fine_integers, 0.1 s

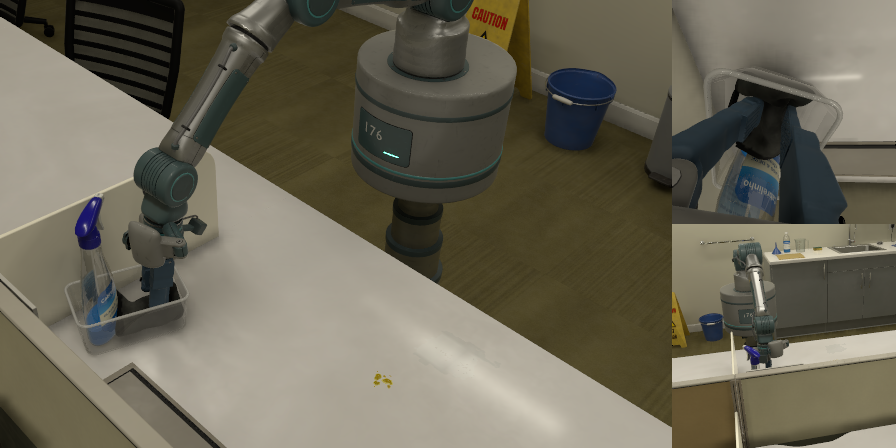R 760 12 54, 13 -5 -99, 33 94 0, 27. Camera 1341 937 1022, -60 -54 -60, -69 72 5
75991,1175,5442,5096,29650,-401,2699

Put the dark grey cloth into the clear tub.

74490,1723,10504,5097,29665,-404,3398
